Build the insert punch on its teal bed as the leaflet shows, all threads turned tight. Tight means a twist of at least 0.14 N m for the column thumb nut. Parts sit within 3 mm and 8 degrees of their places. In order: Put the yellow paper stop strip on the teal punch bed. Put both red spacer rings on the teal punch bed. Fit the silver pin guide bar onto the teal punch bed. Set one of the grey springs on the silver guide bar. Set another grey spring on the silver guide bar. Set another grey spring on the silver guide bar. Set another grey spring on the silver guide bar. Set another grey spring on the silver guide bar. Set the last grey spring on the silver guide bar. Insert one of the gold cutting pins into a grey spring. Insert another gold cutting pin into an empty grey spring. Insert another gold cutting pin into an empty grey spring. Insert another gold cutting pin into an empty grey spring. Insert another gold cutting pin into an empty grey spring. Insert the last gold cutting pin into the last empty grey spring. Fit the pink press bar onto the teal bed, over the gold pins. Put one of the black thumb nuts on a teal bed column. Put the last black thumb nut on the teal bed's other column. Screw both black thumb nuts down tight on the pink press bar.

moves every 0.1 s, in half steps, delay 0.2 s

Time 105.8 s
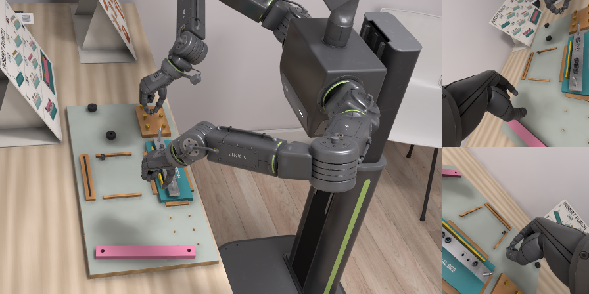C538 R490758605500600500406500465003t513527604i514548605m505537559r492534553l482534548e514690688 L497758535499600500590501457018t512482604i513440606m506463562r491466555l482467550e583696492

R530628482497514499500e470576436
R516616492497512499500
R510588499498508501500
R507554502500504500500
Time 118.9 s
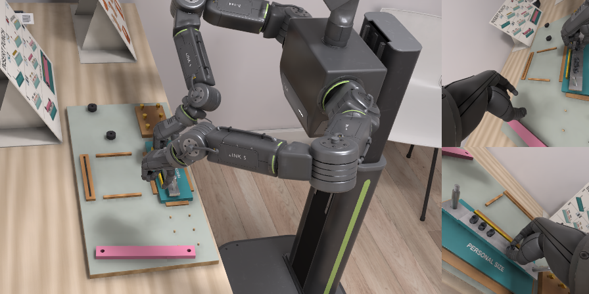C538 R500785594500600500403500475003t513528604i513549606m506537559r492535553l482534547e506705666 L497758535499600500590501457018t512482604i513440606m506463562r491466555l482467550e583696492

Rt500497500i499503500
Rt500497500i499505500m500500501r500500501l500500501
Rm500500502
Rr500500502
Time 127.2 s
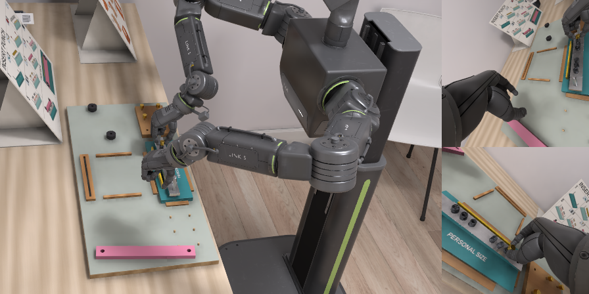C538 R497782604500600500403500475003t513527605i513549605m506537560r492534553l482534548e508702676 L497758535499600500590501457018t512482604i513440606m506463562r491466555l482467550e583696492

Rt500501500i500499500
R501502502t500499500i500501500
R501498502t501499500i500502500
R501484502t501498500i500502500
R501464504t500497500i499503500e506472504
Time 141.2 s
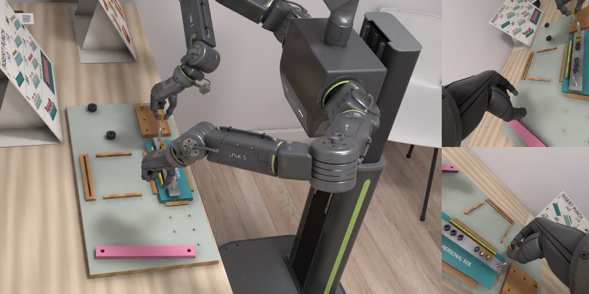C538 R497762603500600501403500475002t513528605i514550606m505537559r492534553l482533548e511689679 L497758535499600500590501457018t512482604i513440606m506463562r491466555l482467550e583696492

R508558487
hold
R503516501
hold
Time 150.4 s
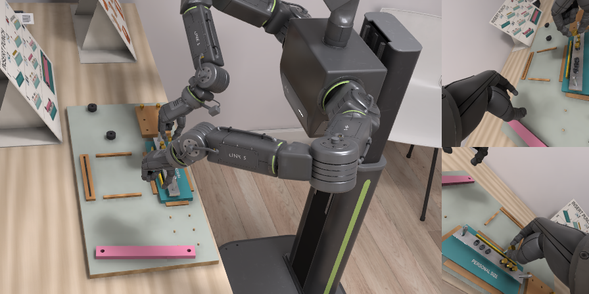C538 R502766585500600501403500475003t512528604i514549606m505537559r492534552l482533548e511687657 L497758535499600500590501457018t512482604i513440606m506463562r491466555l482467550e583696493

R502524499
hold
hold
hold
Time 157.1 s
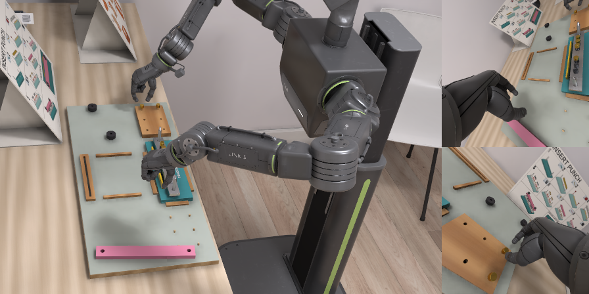C538 R479783654500600500403500475011t513523605i513556605m505537562r492534555l482533550e534711723 L497758535499600500590501457018t512482604i513440606m506463562r491466555l482467550e583696492

hold
R502512499
R501524497
R502530499
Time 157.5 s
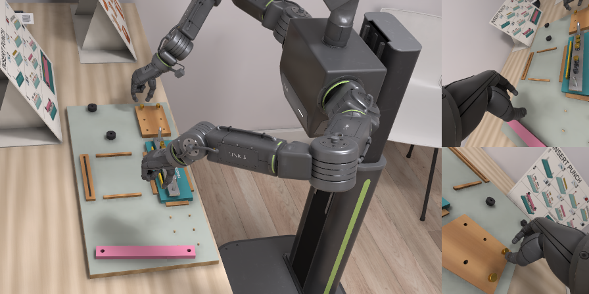C538 R479783653500600500403500475011t513523605i513556605m505537562r492534555l482533550e534711723 L497758535499600500590501457018t512482604i513440606m506463562r491466555l482467550e583696492

R502528499
R502520499
R502512499
hold
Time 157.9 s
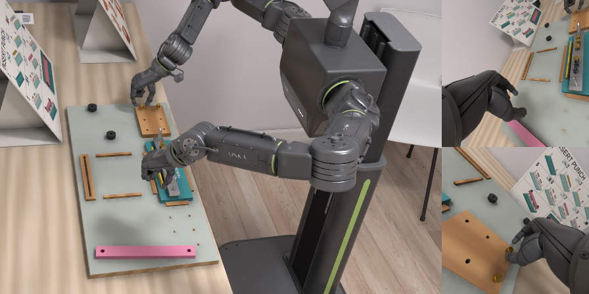C538 R479787653500600500403500475011t513523605i513556605m505537562r492534555l482533550e533712722 L496758535499600500590501457018t512482604i513440606m506463562r491466555l482467550e583696492

hold
hold
Rt500504500i500498500
Rt500506500i500496500
hold
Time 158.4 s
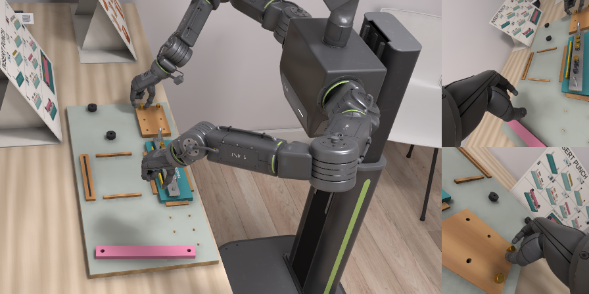C538 R479788653500600500403500475011t513523605i513556605m505537562r492534555l482533550e532713722 L497758535499600500590501457018t512482604i513440606m506463562r491466555l482467550e583696493

Rt500504500i500496500
Ri500496500
Ri500497500
Rt500504499i500499500m500500499r500500499l500500499
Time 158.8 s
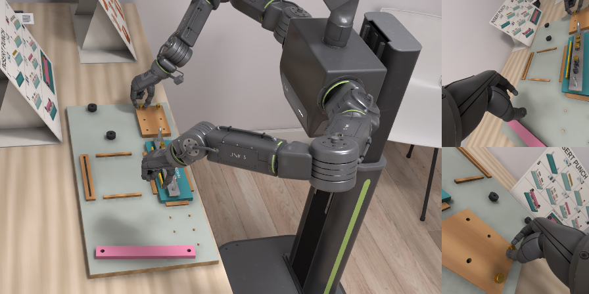C538 R479788653500600500403500475004t513528605i513552605m505537562r492534555l482533550e532713722 L497758535499600500590501457018t512482604i513440606m506463562r491466555l482467550e583696492

Rm500500498l500500498
Rt500506498i500498499r500500498
Rt500505499i500497499m500500498
hold
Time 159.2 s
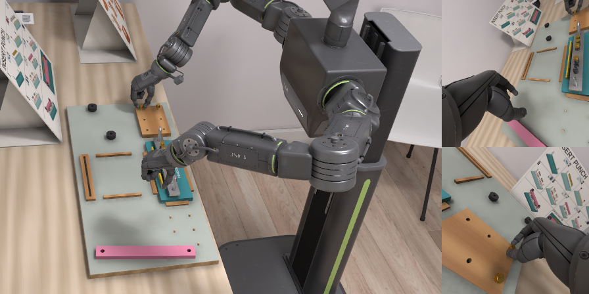C538 R479788653500600500403500475003t513529605i513551605m505537561r492534554l482533549e532713722 L497758535499600500590501457018t512482604i513440606m506463562r491466555l482467550e583696492

R500484500r500500499
R502464499
R503430497l501501499
R505402490
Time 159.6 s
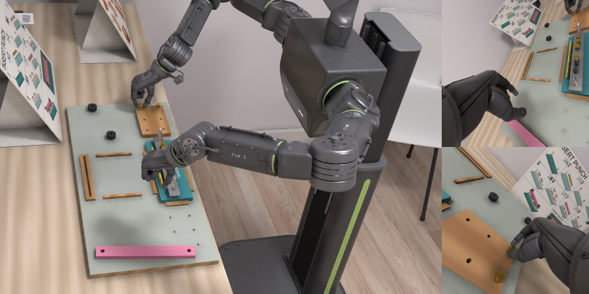C538 R479787653500600500403500475002t513529605i513551605m506537559r492534553l482533548e532713722 L497758535499600500590501457018t512482604i513440606m506463562r491466555l482467550e583696492

R510380473e504460501
R518374452e489450485
R528390421e464444461
R536416395e442444435
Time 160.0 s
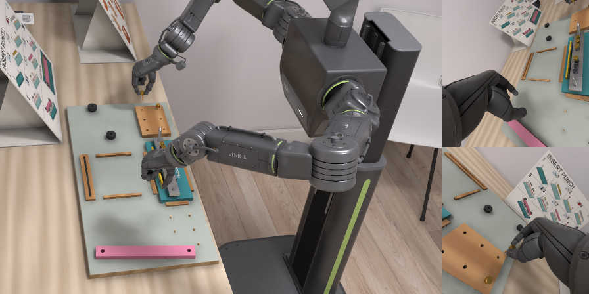C538 R480773651499600500403499475002t513530605i513551605m506537559r492534553l482534547e534709723 L497757535499600500590501457018t512482604i513440606m506463562r491466555l482467550e583696492

R543448376
R545472365
R547488358e416466374
R548496355e424452357
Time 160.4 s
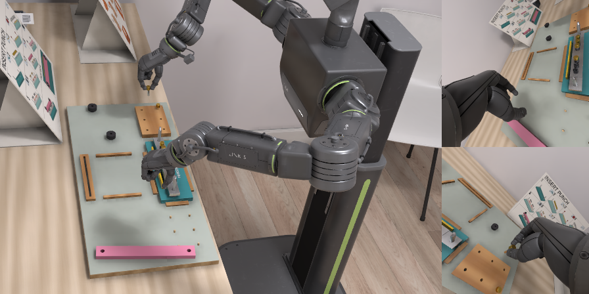C538 R484760638499600500403500475002t513530605i513551605m506537559r492534553l482534547e527701715 L497758535499600500590501457018t512482604i513440606m506463562r491466555l482467550e583696493

R550500354e438440339
R550500354e454434332
R550500354e471436326
R549504357e485450330
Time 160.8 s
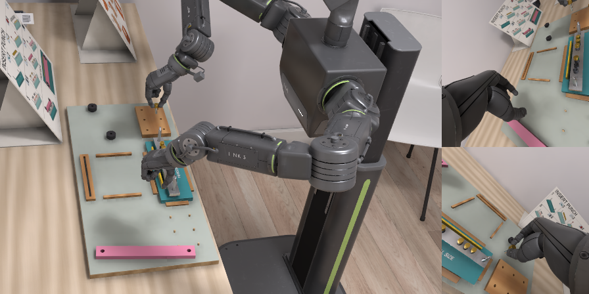C538 R492759612500600501403500475002t513530605i513551605m506537559r492534553l482534547e515694694 L496758535499600500590501457018t512482604i513440606m506463562r491466555l482467550e583696493

R546518360e495472333
R545540369e496504345
R537568397e495536371
R526586426e492556401
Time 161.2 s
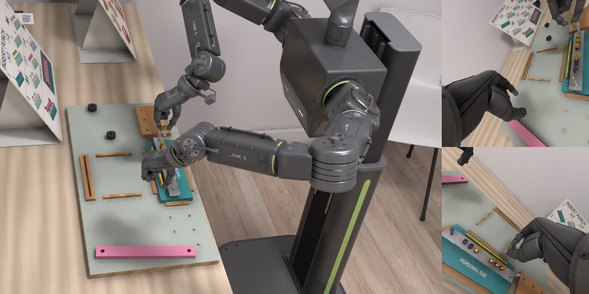C538 R500761589500600501403500475002t513530605i513551605m506537559r492534553l482534547e512685667 L497758535499600500590501457018t512482604i513440606m506463562r491466555l482467550e583696492

R516582461
R509562482
R505536496
R503516501
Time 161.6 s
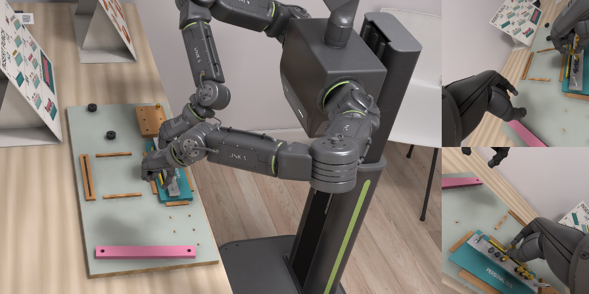C538 R504773577500600501403500475002t513530605i513551605m506537559r492534553l482534547e511691649 L497758535499600500590501457018t512482604i513440606m506463562r491466555l482467550e583696493

hold
hold
hold
hold
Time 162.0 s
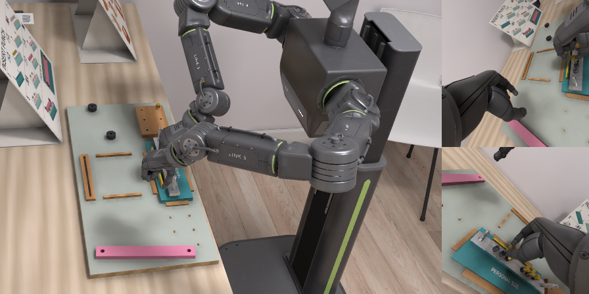C538 R504776577500600500403500475002t513530605i513551605m506537559r492534553l482534547e510694647 L497758535499600500590501457018t512482604i513440606m506463562r491466555l482467550e583696492

hold
R501498504
R499498504
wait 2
R501500504
hold
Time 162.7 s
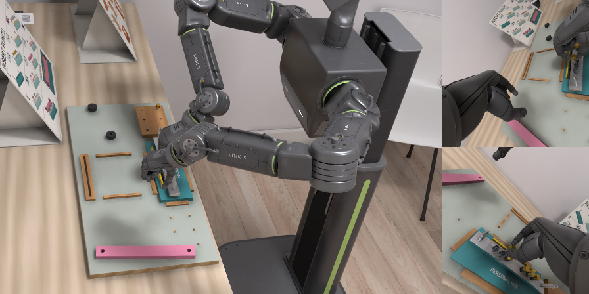C538 R504776577500600500403500475002t513530605i513551605m506537559r492534553l482534547e510694647 L497758535499600500590501457018t512482604i513440606m506463562r491466555l482467550e583696492

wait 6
R503498501499500503500
R505498503499500504500
R507498502498500507500
R509500501498500507500
R506502500498500507500
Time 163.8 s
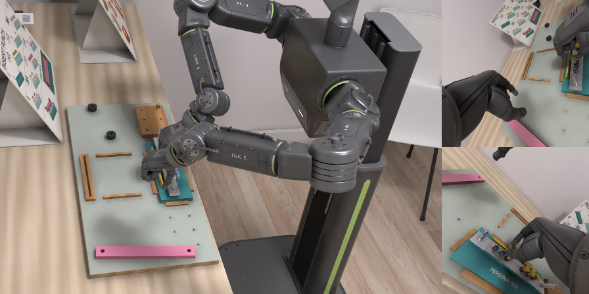C538 R504776577499600500403499475002t513530605i513551605m506537559r492534553l482534547e510694647 L497758535499600500590501457018t512482604i513440606m506463562r491466555l482467550e583696492

R505506503
R503512501
R501516502
R501520502
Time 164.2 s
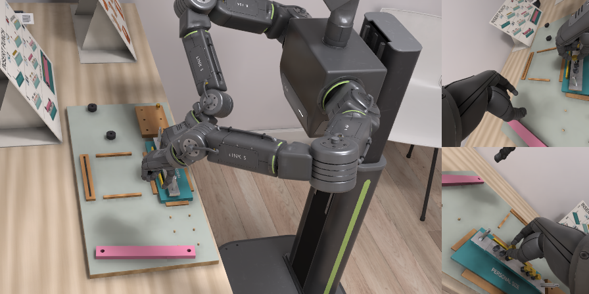C538 R505777577495600499403495475002t513530605i513551605m506537559r492534553l482534547e511695646 L497758535499600500590501457018t512482604i513440606m506463562r491466555l482467550e583696492

R503520503
R503518503
R501514502
R501510502
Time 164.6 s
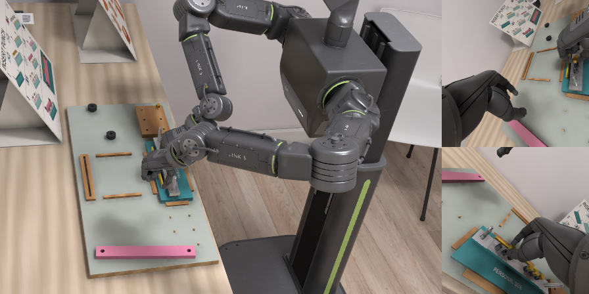C538 R505780577495600499403495475002t513530605i513551605m506537559r492534553l482534547e510697645 L497758535499600500590501457018t512482604i513440606m506463562r491466555l482467550e583696492

Re502500493
hold
hold
hold
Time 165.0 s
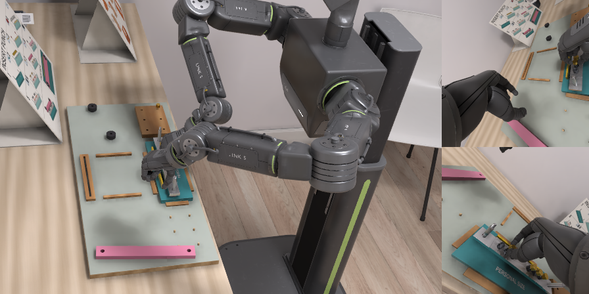C538 R505782577495600499403495475002t513530605i513551605m506537559r492534553l482534547e510698645 L497758535499600500590501457018t512482604i513440606m506463562r491466555l482467550e583696492

hold
R501500504t500502500i500499500
R501502504t499500500i500499500
Rt500499500i500501500
R503498501t500498500i500502500
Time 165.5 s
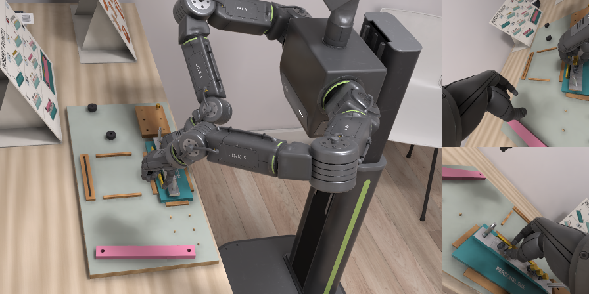C538 R505782577495600499403495475002t513530605i513551605m506537559r492534553l482534547e510698644 L497758535499600500590501457018t512482604i513440606m506463562r491466555l482467550e583696492

R503484501t501498500i500503500
R502466506t501497500i500503500
R496448527t500494500i499504500m500500501r500500501l500500501
R493438555i500502500m500500502r500500502
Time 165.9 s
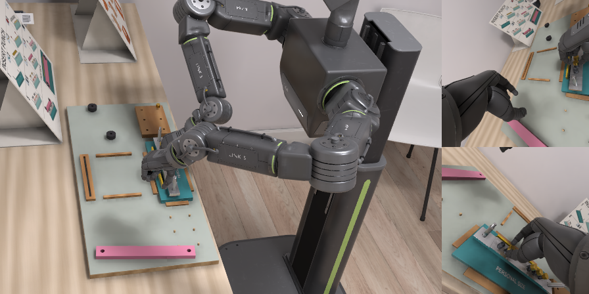C538 R505781577495600499403495475005t513527605i513553605m506537559r492534553l482534547e510698644 L497758535499600500590501457018t512482604i513440606m506463562r491466555l482467550e583696492

R488446589501500497500t500497499e500452593
R484460617l500500501e502458618
R481476633m500500501r500500501e506470631
R480488642501500497500e514480641
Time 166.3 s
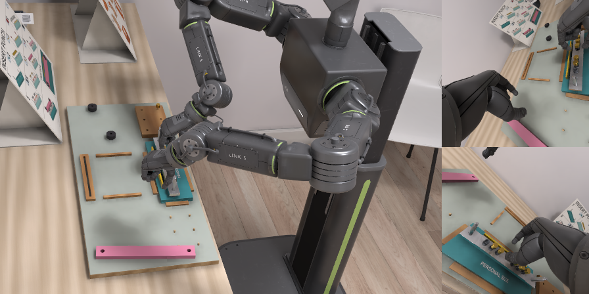C538 R503773586495600499403495475011t513523605i513556605m506537561r492534554l482534548e510692653 L497758535499600500590501457018t512482604i513440606m506463562r491466555l482467550e583696492

R481494644l500499501e522490647
R481498646501500496500e531510661
R481498646e543532671
R481500646e558558679
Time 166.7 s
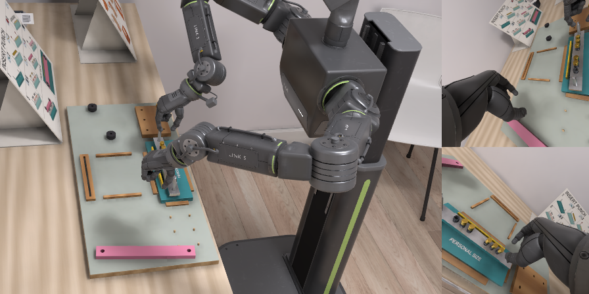C538 R499770607496600499403496475011t513523604i513556605m506537562r492534555l482533549e511687674 L497758535499600500590501457018t512482604i513440606m506463562r491466555l482467550e583696492

R481502646e578578681
R481504644501502497500e596592672
R481512644e614598658
R479522640e620596633
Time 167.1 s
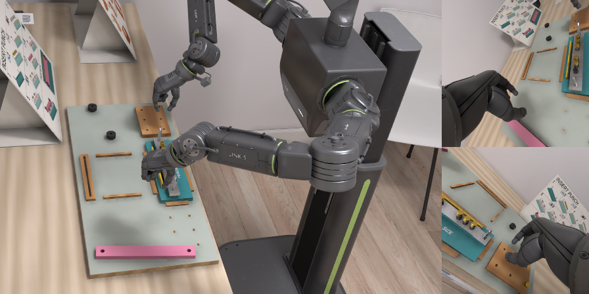C538 R496770627498600499403498474011t513523604i513556605m506537562r492534555l482533550e519694702 L497758535499600500590501457018t512482604i513440606m506463562r491466555l482467550e583696492

R483544624502500499500e603576594
R486560602502500499500e580554564
R491562568
R497550535
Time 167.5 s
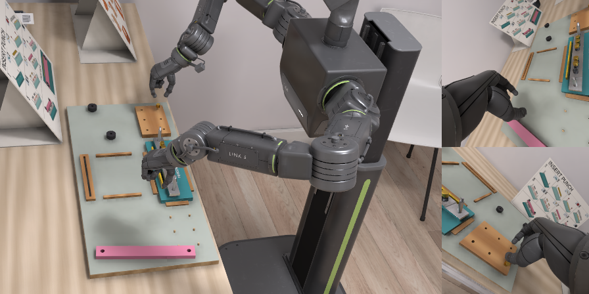C538 R492775651499600499403499475011t513523604i513556605m506537562r492534555l482533550e537709725 L497757535499600500590501457018t512482604i513440606m506463562r491466555l482467550e583696492

R500530513
hold
hold
hold
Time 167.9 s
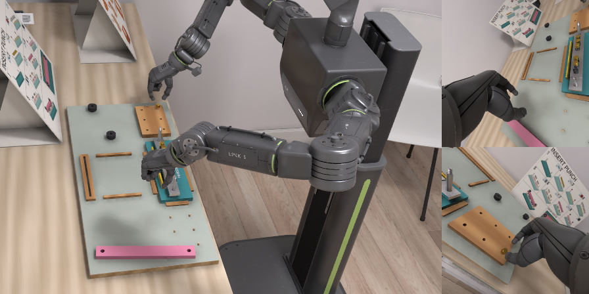C538 R491782657500600500403500475011t513523604i513556605m506537562r492534555l482533550e542713729 L496758535499600500590501457018t512482604i513440606m506463562r491466555l482467550e582696493

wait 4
R501498497
hold
hold
hold
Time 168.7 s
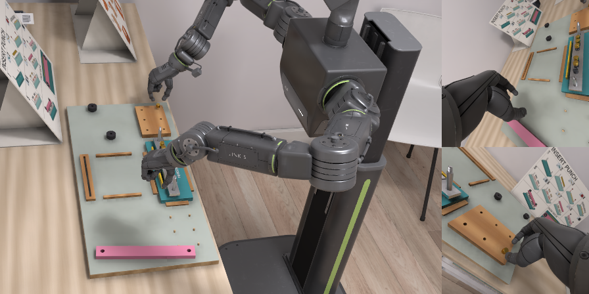C538 R491783657499600500403499475011t513523604i513556605m506537562r492534555l482533550e542714729 L497758535499600500590501457018t512482604i513440606m506463562r491466555l482467550e582696493

hold
Lt500503501i500496501m499500504
Lt500512501i500486501m499498517
Lt500521501i503480501m498481536
Lt501524498i505478498m498454538
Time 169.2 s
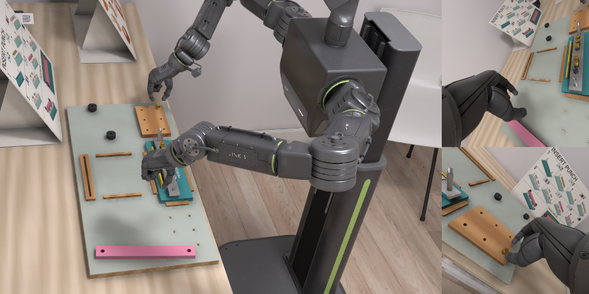C538 R491783657499600500403499475011t513523604i513556605m506537562r492534555l482533550e542714729 L497758535499600500590501457020t512483605i513437606m505463564r491466555l482467550e582696493

Lt501519497i505484497m500454526
Li505491498m502467509
Lm502483500
hold
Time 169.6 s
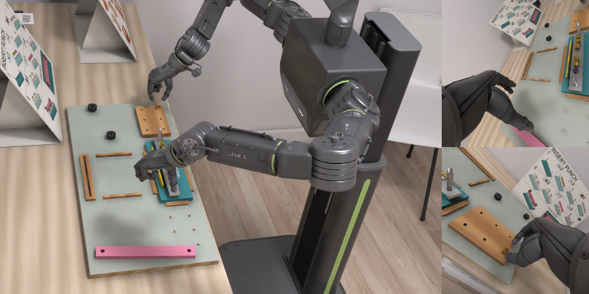C538 R491783657499600500403499475011t513523604i513556605m506537562r492534555l482533550e542714729 L497758535499600500590501457076t513508604i517416606m504422606r491466555l482467550e582696493

Lt500497501i501502500m500500499
R502508499 Lt500488502i500509501m500509500
R502522499 Lt500483501i500514501m500512500
R502530499 Li500513500m500513500
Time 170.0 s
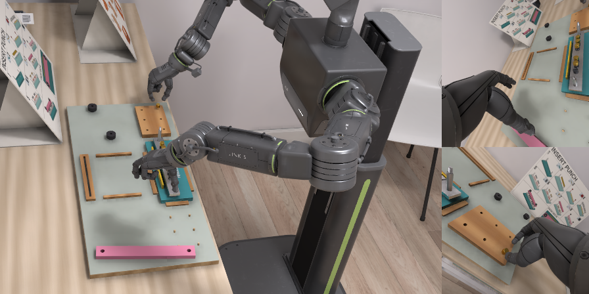C538 R491783657499600500403499475011t513523604i513556605m506537562r492534555l482533550e542714729 L497758535499600500590501457080t513509603i520413605m505413605r491466555l482467550e582696493

R502530499 Lt500489500i500512500m500512500
R502522499 Lt499489500i500512500m500512500
R502514499 Li500512500m500512500
Li500505500m500505500
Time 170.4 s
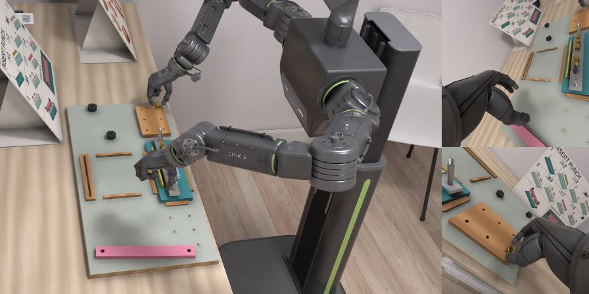C538 R491787656500600500403500475011t513523604i513556605m506537562r492534555l482533550e541714728 L497758535499600500590501457051t513492604i520429605m505429605r491466555l482467550e582696493

Lt500496500i500505500m500505500
Lt500497500i500502500
Lt501499500i500501500m500501500
Lt501498500i500502500m500502500r500500499l501500499
Lt501500500i500501500m501500500r501500500l501500500
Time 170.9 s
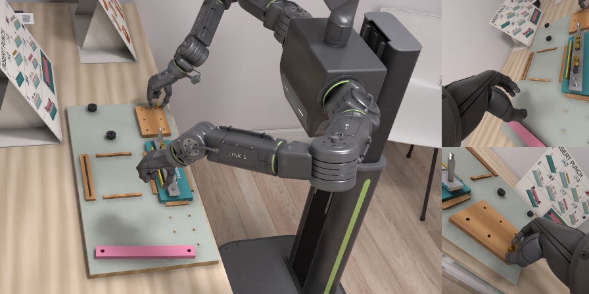C538 R491788656500600500403499475011t513523604i513556605m506537562r492534555l482533550e540715728 L497758535499600500590501457032t512484605i520439605m505438605r491466555l482467550e583696493

Lt500497500i500502500m500502500r500500499l500500499
Lt500499500i500499500m500501500r500500501l500500501
Li500499500
Li500499500
L504500499m500499500
hold
hold
L502498499
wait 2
Rt500503500i500496500
Rt500504500i500495500
Ri500495500
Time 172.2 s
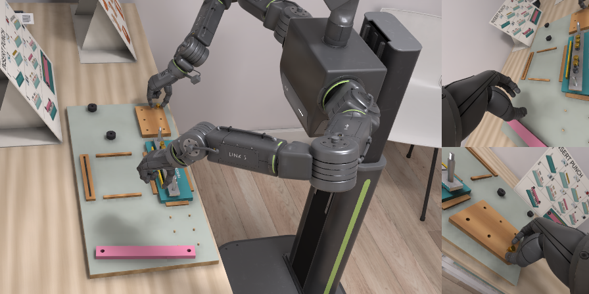C538 R491788656499600500403499475011t513523604i513556605m506537562r492534555l482533550e540715728 L497758535499600500590501457030t513482605i520439605m505439605r492466556l482467550e583696492

Rt500504500i500495500
Rt500503500i500497500
Rt500503500
Rt500501500i501496499
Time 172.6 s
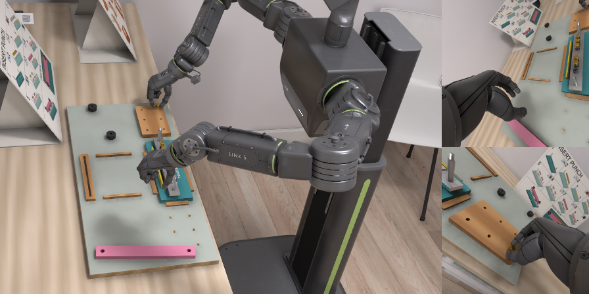C538 R491788656499600500403499475005t513527604i513551606m506537562r492534555l482533550e540715728 L497758535499600500590501457030t513482605i520439605m505439605r492466556l482467550e583696492

Rm500500499r500500499l500500499
Rt500503499i501495498m500500498r500500498l500500498
Ri500496499
R503494501m500500498
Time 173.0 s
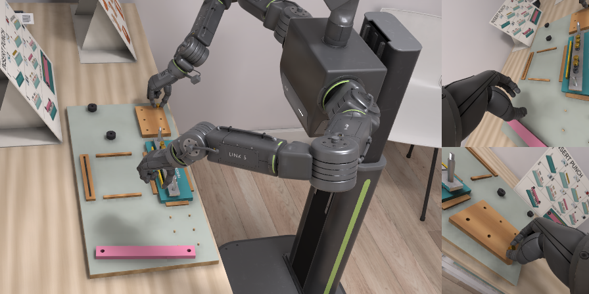C538 R491788656499600500403499475003t513527605i513549606m506537562r492534555l482533550e540715728 L497758535499600500590501457030t513482605i520439605m505439605r492466556l482467550e583696492

R503482501r500500499
R502460499
R503432497
R505404490
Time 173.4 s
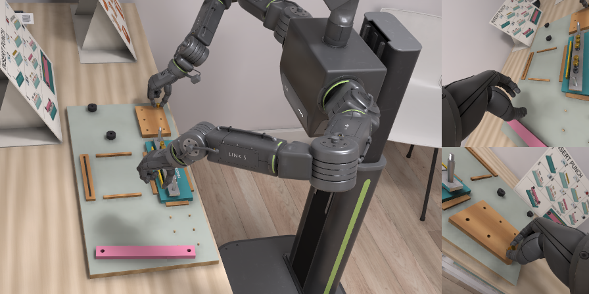C538 R491788656499600500403499475003t513527604i513548606m506537559r492534553l482533548e540715728 L497758535499600500590501457030t513482605i520439605m505439605r492466556l482467550e583696492

R506384475
R509380453
R514394423
R519416399e418442431
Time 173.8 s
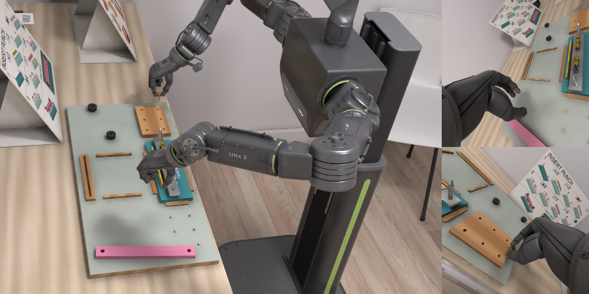C538 R492775655499600500403499475003t513527604i513548606m506537559r492534553l482533548e543712729 L497758535499600500590501457030t513482605i520439605m505439605r492466556l482467550e583696492

R522446377
R524470365e391434383
R524488359e396424360
R526496358e409418343
